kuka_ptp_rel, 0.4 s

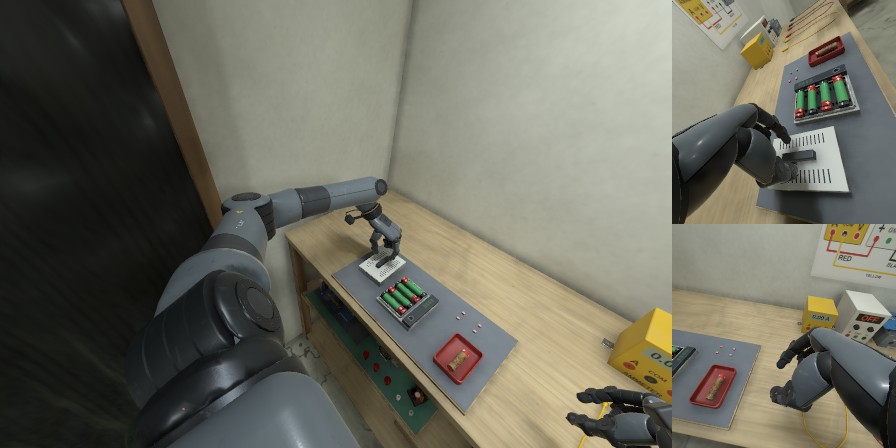R joints 70 77 -75 126 -124 49 -81, 481 -68 190, 0 47 -88, 98 -16 -9, 16, tips 17 24 123, 25 69 125, 6 44 75, -13 40 67. L joints 32 71 -35 74 111 -64 -66, 570 432 79, -1 0 -100, -49 87 1, 18, tips 17 -22 124, 26 -70 125, 6 -44 75, -13 -40 67. Torso joints 708. Base. Camera 102 69 655, 47 62 -62, 80 -60 0

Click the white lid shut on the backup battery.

R: PTP_REL {A1 -0.02, A2 -0.06, A3 -0.01, A4 -0.02, A5 -0.06, A6 0.02, A7 0.03}
L: PTP_REL {A1 0.05, A2 -1.03, A3 -1.85, A4 -0.82, A5 -0.26, A6 2.02, A7 -1.29}
L: GRIP(10.9)
L: SET_thumb({thumb_x 0.4, thumb_y -4.5, thumb_z -0.5})
L: SET_index({index_x 0.7, index_y 3.1, index_z -0.5})
